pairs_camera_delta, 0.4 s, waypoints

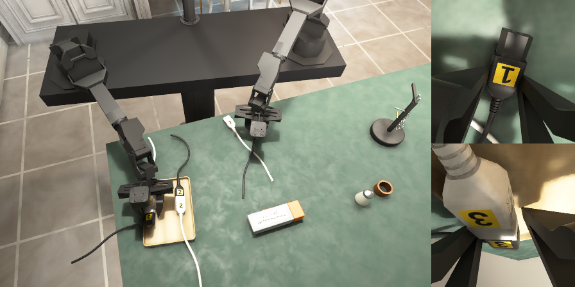R -190 213 831, 6 93 37, 99 -9 7, 35. L 138 -48 996, 0 55 84, 99 11 -7, 25. Camera 1644, -1 -52 -85

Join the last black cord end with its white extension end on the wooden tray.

R: position x=-2 y=-2 z=-1 rotation rx=+0.7 ry=-0.3 rz=+0.0 grip=-3 | L: grip=-5
